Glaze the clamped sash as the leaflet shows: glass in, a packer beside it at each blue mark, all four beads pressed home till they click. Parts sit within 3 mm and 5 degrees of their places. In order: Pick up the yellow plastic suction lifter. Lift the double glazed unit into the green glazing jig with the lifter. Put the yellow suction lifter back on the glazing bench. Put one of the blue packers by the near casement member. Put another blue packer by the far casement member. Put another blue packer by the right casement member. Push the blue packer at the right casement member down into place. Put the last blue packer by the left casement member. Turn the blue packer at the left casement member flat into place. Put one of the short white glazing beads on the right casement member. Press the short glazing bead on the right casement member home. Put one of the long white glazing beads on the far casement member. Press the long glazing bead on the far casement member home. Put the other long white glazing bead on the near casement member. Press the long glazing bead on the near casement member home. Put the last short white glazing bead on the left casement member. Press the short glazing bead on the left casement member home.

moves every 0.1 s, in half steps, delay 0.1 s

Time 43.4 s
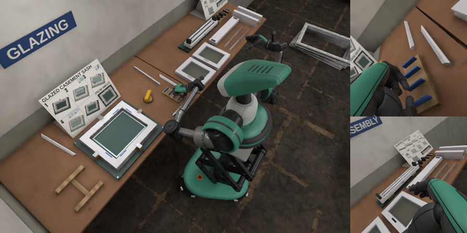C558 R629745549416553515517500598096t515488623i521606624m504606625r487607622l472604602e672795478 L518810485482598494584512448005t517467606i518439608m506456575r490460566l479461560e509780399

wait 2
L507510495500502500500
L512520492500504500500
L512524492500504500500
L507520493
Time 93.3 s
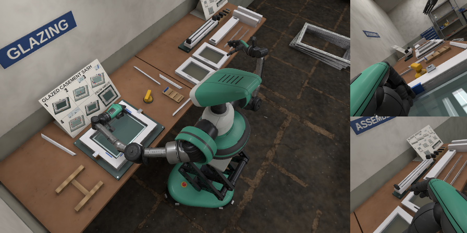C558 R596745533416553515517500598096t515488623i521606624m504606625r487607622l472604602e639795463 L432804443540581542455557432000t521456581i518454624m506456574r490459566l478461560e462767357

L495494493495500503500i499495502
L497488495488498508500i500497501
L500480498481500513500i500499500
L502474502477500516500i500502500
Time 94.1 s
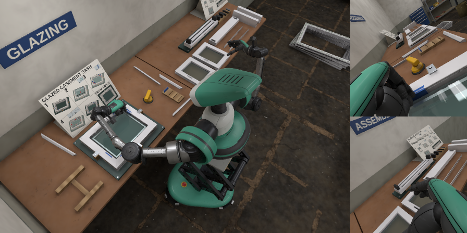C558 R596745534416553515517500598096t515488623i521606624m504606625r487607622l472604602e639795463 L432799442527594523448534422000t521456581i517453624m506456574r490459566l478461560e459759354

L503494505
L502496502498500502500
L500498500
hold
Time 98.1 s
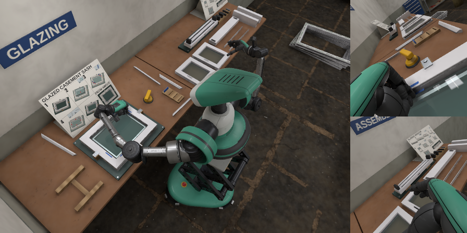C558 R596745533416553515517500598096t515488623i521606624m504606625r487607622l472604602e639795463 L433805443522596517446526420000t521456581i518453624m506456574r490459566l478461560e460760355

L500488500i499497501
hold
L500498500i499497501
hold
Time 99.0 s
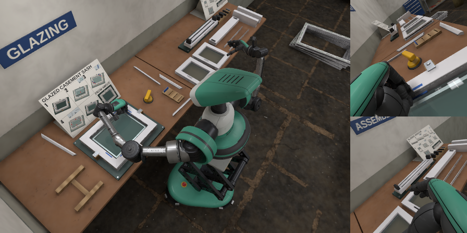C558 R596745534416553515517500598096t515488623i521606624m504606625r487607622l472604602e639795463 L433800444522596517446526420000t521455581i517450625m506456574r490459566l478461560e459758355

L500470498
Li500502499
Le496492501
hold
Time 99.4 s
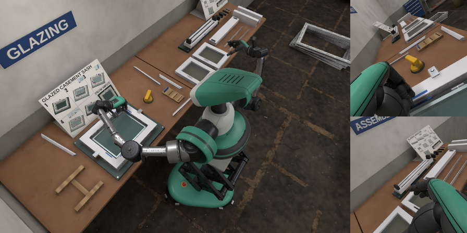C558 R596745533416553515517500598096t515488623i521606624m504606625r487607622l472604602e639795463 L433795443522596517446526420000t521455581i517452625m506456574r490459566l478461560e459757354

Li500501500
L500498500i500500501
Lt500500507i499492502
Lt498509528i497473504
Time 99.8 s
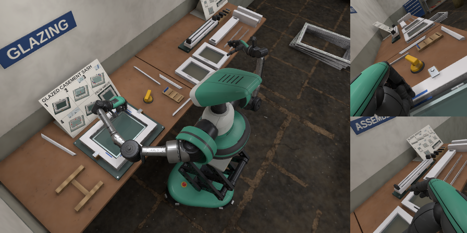C558 R596745534416553515517500598096t515488623i521606624m504606625r487607622l472604602e639795463 L433795443522596517446526420000t521455581i517452625m506456574r490459566l478461560e459755354

Lt496532542i497454502
Lt495550534i499451498
Lt497543515i501466495l501500500
Lt498526500i501484496
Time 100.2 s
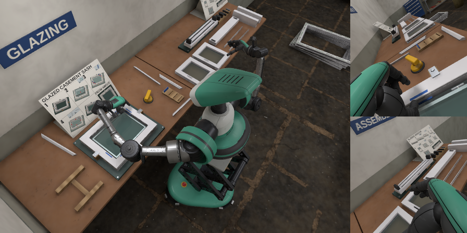C558 R596745534416553515517500598096t515488623i521606624m504606625r487607622l472604602e639795463 L433795443522596517446526420036t517484623i514410628m506456574r490459566l478461560e459755354

Lt499512497
hold
hold
Lt500501500
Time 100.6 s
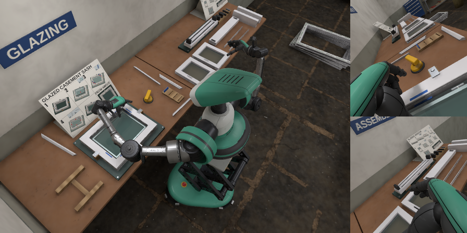C558 R596745534416553515517500598096t515488623i521606624m504606625r487607622l472604602e639795463 L433795443522596517446526420071t515511623i515394624m506456574r490459566l479461560e459755354

hold
Lt500493502i500501501
L506486501500498502500t500488502i499507502
L513470505499492506500t500489501i499511501
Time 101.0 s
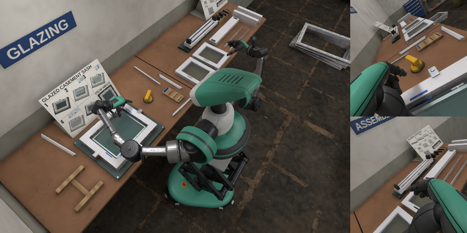C558 R596745534416553515517500598096t515488623i521606624m504606625r487607622l472604602e639795463 L433795443522596517447526420068t515509624i515396624m506456574r490459566l479461560e459755354

L527462509499484514500t500490499i500514499
L542468512502474521500t500491494i500512495
L552476514506470524500t500489488i500511488
L554482517510470524500t501489484i501512484
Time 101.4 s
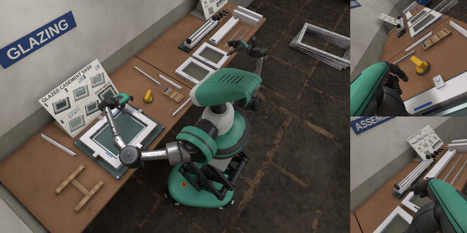C558 R596745534416553515517500598096t515488623i521606624m504606625r487607622l472604602e639795463 L439789446508598519456521413044t515494621i515413622m506456574r490459566l479461560e459753345

L556488517512470523500t501491487i502510488
L556490517517470520500t501489493i502510494
L558490517519472518500t501490498i501509499
L557490519522472514500t501488499i501512500
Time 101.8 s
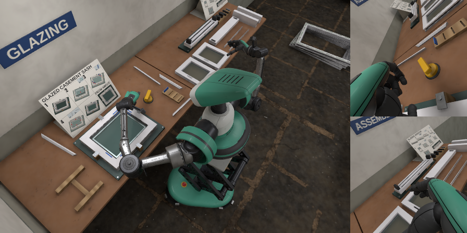C558 R596745534416553515517500598096t515488623i521606624m504606625r487607622l472604602e639795463 L451786450486594530474525407021t517478607i517429608m506456574r490459566l479461560e461749331

L559490522524470511500t501492500i501505500
L561492524526470505500i501505500
L559492530527470499500t500496500i500503500
L556492535528470493500t499505499i500503499r500500499
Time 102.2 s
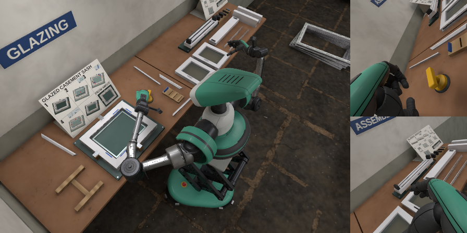C558 R596745533416553515517500598096t515488623i521606624m504606625r487607622l472604602e639795463 L463784455476588540489538408009t518470607i518436608m506456574r490459566l479461560e462751329

L555494541525470489500t500503500i500501500
L552496547521470484500t500498500i500501500e501562557
L547498552518470479500t500496500
L544502555513472476500t500497500
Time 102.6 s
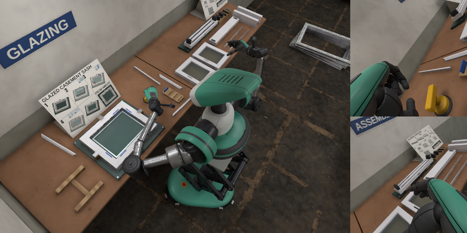C558 R596745533416553515517500598096t515488623i521606624m504606625r487607622l472604602e639795463 L474783464475584549512553416008t517470607i518438608m506456574r490459566l479461560e462763337

L540506557505472474500t500499499i500503499m500500499l500500499
L537508560497472473500t501500500i500501500m500500501l501500500
L533508561491470474500t500499500i500501500m500500501l501500500e515520609
L529510563486472477500i500499500m500500501r500500501l500500501e521506612
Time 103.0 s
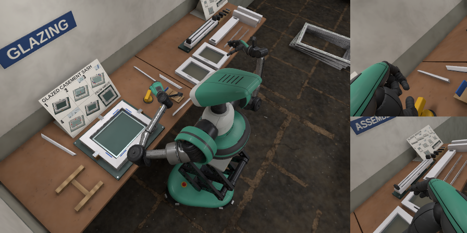C558 R596745533416553515517500598096t515488623i521606624m504606625r487607622l472604602e639795463 L484785478483588544542547422006t518469606i518439608m506457574r490460566l479461559e466774362

L525510560483472482500e527498611
L525508558479472484500
L524512556476472487500
L524514554475472491500
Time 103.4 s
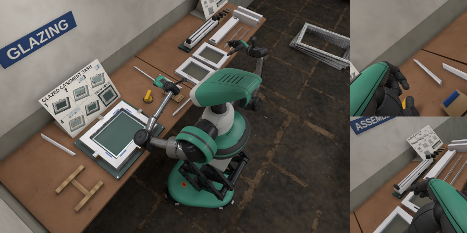C558 R596745534416553515517500598096t515488623i521606624m504606625r487607622l472604602e639795463 L489788490486595527562530428005t517468606i518438608m506457574r490460566l479461560e473773385

L523524549473472495500e549472593
L522530543472474497500e546456586
L518540534473474501500e542448576
L513548527476472506500e546450566
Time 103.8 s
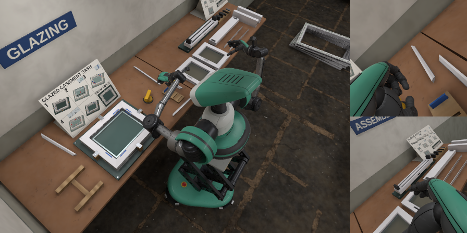C558 R596745534416553515517500598096t515488623i521606624m504606625r487607622l472604602e639795463 L493793498486599508575516436005t517468606i518438608m506457574r490460566l479461560e481768400

L509556518483476505500e539462548
L506560511491486504500e527474530
L503556507495494503500e515492515
L501544504e511506506
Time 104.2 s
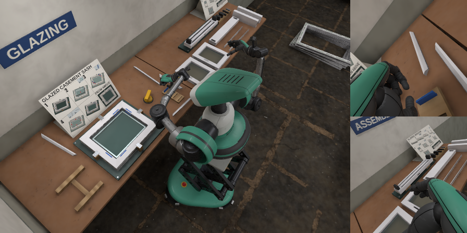C558 R596745534416553515517500598096t515488623i521606624m504606625r487607622l472604602e639795463 L494806501482598494583512446005t517468606i518438608m506457574r490460566l479461560e490759411

L502528502
L502510500502500498500
hold
hold
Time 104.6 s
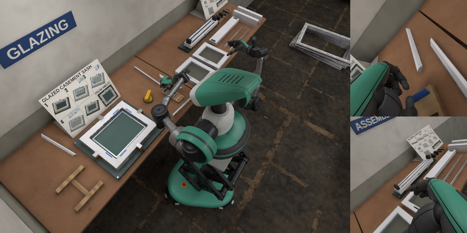C558 R596745534416553515517500598096t515488623i521606624m504606625r487607622l472604602e639795463 L494810501482598495584512447005t517468606i518438608m506457574r490460566l479461560e491761411

L500512500
L498522502
L500524502
L500520500
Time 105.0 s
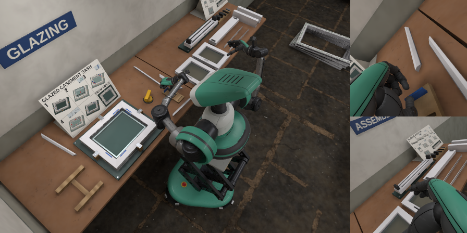C558 R596745534416553515517500598096t515488623i521606624m504606625r487607622l472604602e639795463 L494813501482598495584512447005t517468606i518438608m506457574r490460566l479461560e491762411

L500518500
L498514500
L500508500
hold
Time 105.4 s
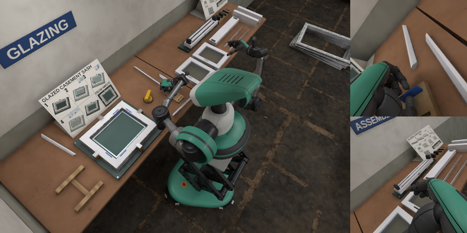C558 R596745534416553515517500598096t515488623i521606624m504606625r487607622l472604602e639795463 L494817501482598495584512446005t517468606i518438608m506457574r490460566l479461560e492764411

hold
hold
Lt500495500i500505500
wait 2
Li500505500
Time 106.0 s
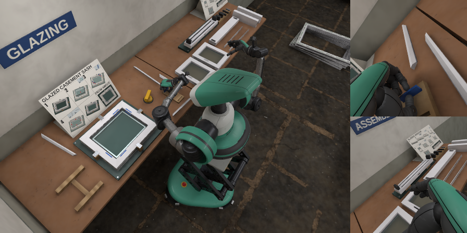C558 R596745534416553515517500598096t515488623i521606624m504606625r487607622l472604602e639795463 L494817501482598495584512446000t517464606i518442608m506457574r490460566l479461560e492764411

Lt500504500
Lt500504500i500505500
Lt500500499i500501499r500500499l500500499
Lt501495498i501502498m500500497r500500497l500500498
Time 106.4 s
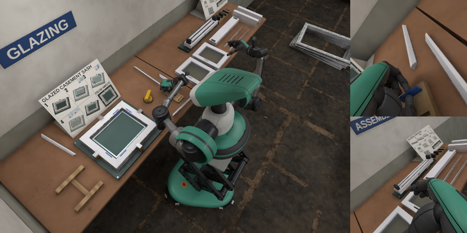C558 R596745534416553515517500598096t515488623i521606624m504606625r487607622l472604602e639795463 L494817501482598495584512446000t517466606i519446608m506457574r490460566l479461560e492764411

Lt500499500i500502500m500499500r500501500l501500500
Li500500501m500500501r500500501l500500501
Lt500498499i500502499m500500501r499500500l501500500
Lt501496498m500500497r500500497l500500497
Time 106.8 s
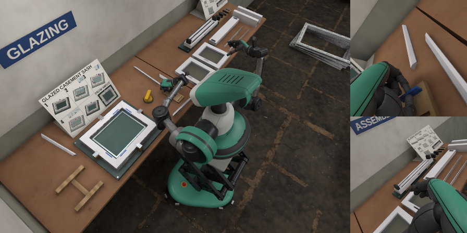C558 R596745534416553515517500598096t515488623i521606624m504606625r487607622l472604602e639795463 L494817501482598495584512446000t517465606i519447608m506456574r490460566l479461559e492764411

Li501503498m500500497r500500497
Lm500500497r500500497
L500492500t500496499m500500497r500500497l501499498
L500480500i500503499m500500497l501499498
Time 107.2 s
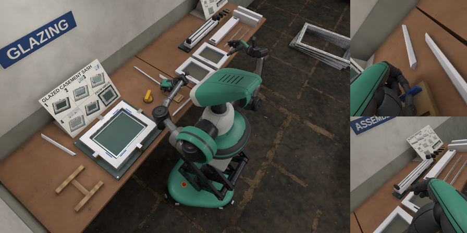C558 R596745534416553515517500598096t515488623i521606624m504606625r487607622l472604602e639795463 L494817501482598495584512446000t518464606i520448607m506456571r490460563l479461557e492764411

L498456498500502500500m500500497r500500497l501499498
L495426493500504500500m500500497l500500498e476466495
L487408485506510499500e454462477
L475410473515520499500m500499497r500499498l500499498e430466450
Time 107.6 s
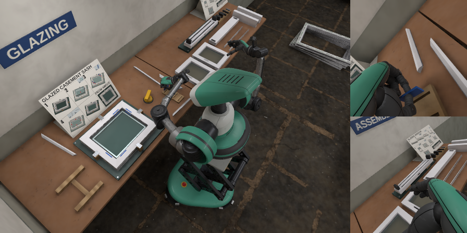C558 R596745534416553515517500598096t515488623i521606624m504606625r487607622l472604602e639795463 L494808501482598495583512445000t517464606i519448608m506456567r490460560l479460554e489760410

L461430458522526500500e413474422
L450454443526526503500e412486399
L443474436525526507500r499498499e421500385
L442482434525526509500e432504377
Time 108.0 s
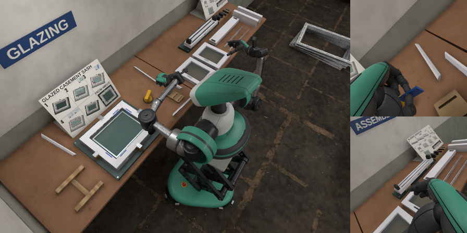C558 R596745534416553515517500599096t515488623i521606624m504606625r487607622l472604602e639795463 L487793493482598512573521435000t517463606i519448608m507455564r490459558l479459552e473755396

L440488431522526512500e446504371
L438488429520526514500e459502368
L439486427517526518500e473496366
L437488425514526521500e485492367
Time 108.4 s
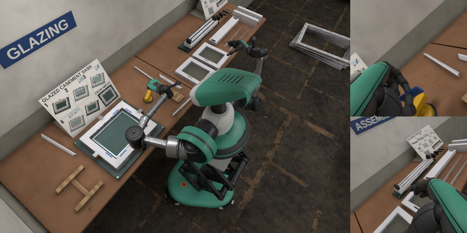C558 R596745534416553515517500599096t515488623i521606624m504606625r487607622l472604602e639795463 L474789480478592532557538427000t517463606i519448608m507455564r490458557l479459552e461755369

L436488422510526524500e497486371
L436490420505524527500e506482375
L436488418501524529500e517476381
L437492414493522527500e526470389
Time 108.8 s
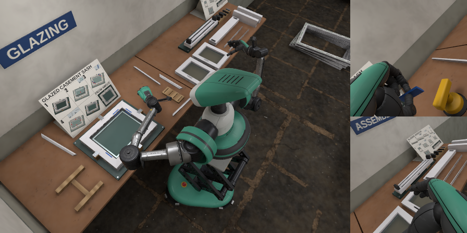C558 R596745533416553515517500598096t515488623i521606624m504606625r487607622l472604602e639795463 L460787464470585543535552422000t517463606i519448608m507455564r490458557l479459552e459753342

L442496411487522524500e532462398
L446498410481522523500
L448500410476522520500
L452502411471522515500
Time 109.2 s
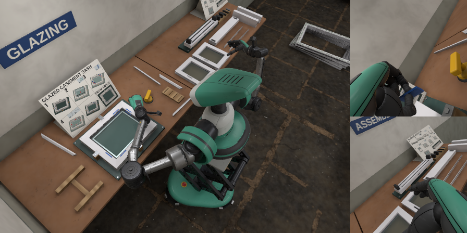C558 R596745533416553515517500598096t515488623i521606624m504606625r487607622l472604602e639795463 L448785445461582543511550414000t517463606i519448608m507455564r490458557l479459552e465745320

L456504414471520511500
L463506417472520507500
L467508418471520502500
L469508417470522496500
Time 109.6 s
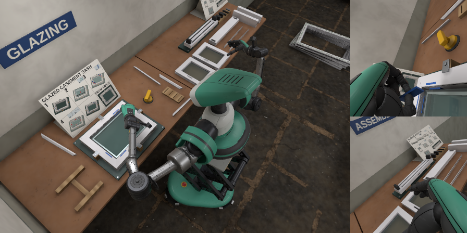C558 R596745534416553515517500598096t515488623i521606624m504606625r487607622l472604602e639795463 L438786427458585533494534406000t517463606i519448608m507455564r490458557l479459552e473739307

L470510413469524492500
L471512411471526490500
L473514409474528487500
L473514409477528481500
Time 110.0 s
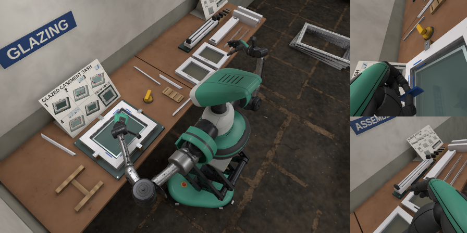C558 R596745534416553515517500598096t515488623i521606624m504606625r487607622l472604602e639795463 L431788408465591521480515403000t517463606i519448608m507455564r490458557l479459552e479740301

L471512407480530480500
L472514405484530479500
L471516407490530478500
L475520420494528480500
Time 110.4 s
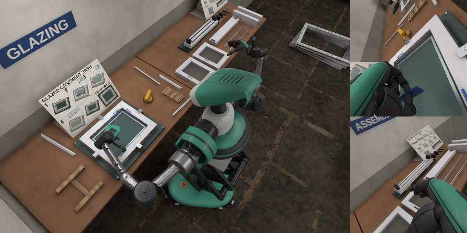C558 R596745534416553515517500598096t515488623i521606624m504606625r487607622l472604602e639795463 L425791388479597515462506408000t517463606i519448608m507455564r490458557l479459552e480741300

L480524435497524485500
L488530459498516491500e486494511
L494528478497508495500
L499514494
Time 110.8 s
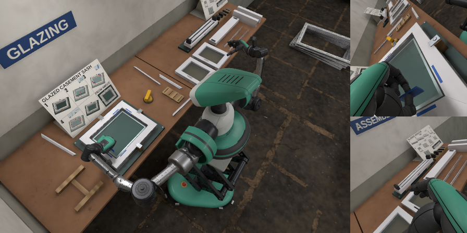C558 R596745533416553515517500598096t515488623i521606624m504606625r487607622l472604602e639795463 L421797374492598515448509415000t517463606i519448608m507455564r490458557l479459552e477740303

L502506498
hold
hold
L494514499505494497500
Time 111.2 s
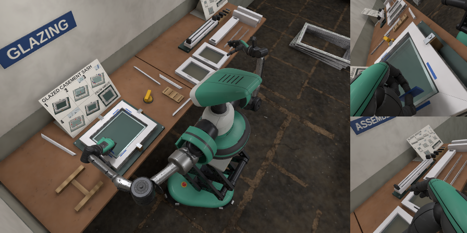C558 R596745534416553515517500598096t515488623i521606624m504606625r487607622l472604602e639795463 L421799373492599514447508415000t517463606i519448608m507455564r490458557l479459552e477740303

L488526498507490495500
L489528496505492495500
L495520495
L497512495
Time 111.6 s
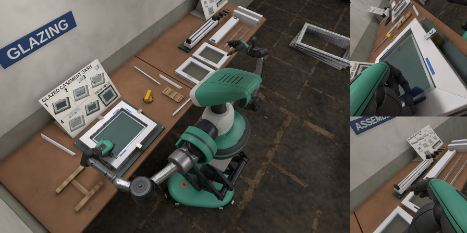C558 R596745533416553515517500598096t515488623i521606624m504606625r487607622l472604602e639795463 L419803373495598517452513413000t517463606i519448608m507455564r490458557l479459552e476741304

L497508495
hold
hold
hold
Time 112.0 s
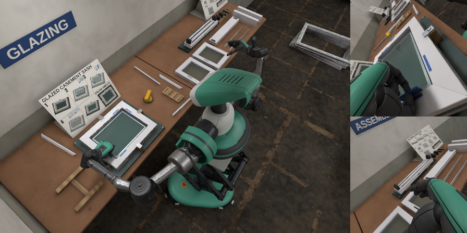C558 R596745533416553515517500598096t515488623i521606624m504606625r487607622l472604602e639795463 L419805372495598517452513413000t517463606i519448608m507455564r490458557l479459552e476741304

L501500496
L502500492
hold
hold
hold
